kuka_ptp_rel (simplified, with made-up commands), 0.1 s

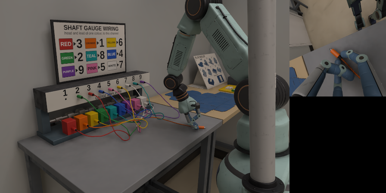R joints 18 29 121 -30 46 -27, 269 -198 871, -41 -29 -86, 71 49 -50, 26, tips 0 28 102, 15 9 147, -15 9 146. Torso joints 272. Base. Camera -174 737 1295, 62 -74 -27, -77 -64 1

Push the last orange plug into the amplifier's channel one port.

PTP_REL {A1 -0.01, A2 0.29, A3 -0.04, A4 -0.12, A5 -0.22, A6 0.18}
